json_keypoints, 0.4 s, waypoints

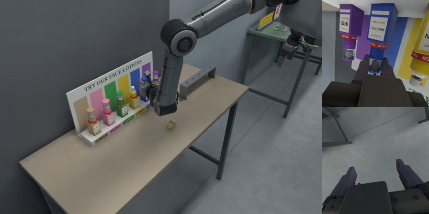R 300 -237 933, 19 -6 -98, 25 -96 11, 94. L 372 577 954, 98 -6 -18, 7 100 0, 29. Base. Camera -647 919 1611, 73 -31 -60, -39 -92 0
{"right": {"points": [276.9, -230.1, 1050.5, 285.3, -182.5, 926.8, 314.3, -292.1, 939.2]}, "left": {"points": [254.0, 584.6, 976.1, 373.3, 601.3, 954.1, 370.1, 552.3, 954.2]}, "base": [0.0, 0.0, 0.000]}

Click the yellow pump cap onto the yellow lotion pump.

{"right": {"points": [276.4, -230.3, 1050.6, 284.8, -182.8, 926.9, 313.8, -292.3, 939.2]}, "left": {"points": [253.2, 583.7, 976.0, 372.6, 607.3, 952.3, 368.6, 545.3, 952.1]}, "base": [-0.2, 0.1, 0.000]}
